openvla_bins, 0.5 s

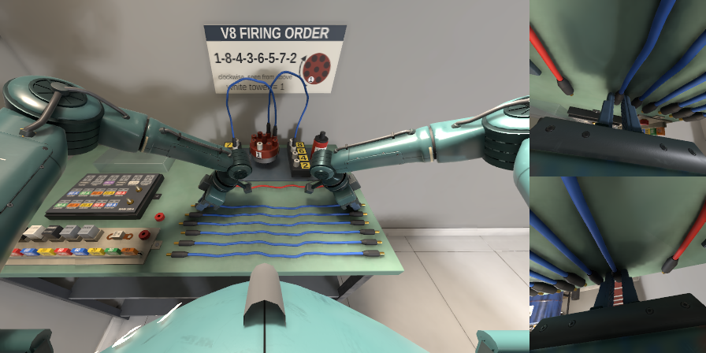R 283 85 559, 65 55 53, -1 -68 73, 14. L -199 86 555, -64 56 53, 0 69 -73, 14. Base. Head 0 43. Camera 459, 0 -73 -68

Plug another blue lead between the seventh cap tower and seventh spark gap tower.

124 106 118 139 126 162 0 124 106 118 136 135 95 0 128 128 128 128 128
